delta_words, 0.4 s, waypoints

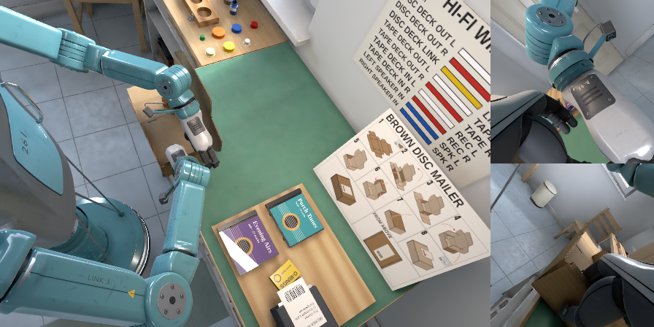R -70 850 395, 12 98 15, -49 -7 87, 4, tips 15 40 123, 20 59 125, 4 60 125. L -7 778 396, 16 98 -7, -58 15 80, 54, tips 15 -13 124, 21 -82 125, 4 -82 125. Base. Camera 1660, 13 89 44, 99 -14 0

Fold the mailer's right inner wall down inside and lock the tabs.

R right 1 down 6 near 2 tipnear 1 close 4t500511496i500493498m500496499 L down 11 away 2 tipaway 0 open 1t500500500i500499500m500500500 B500500500
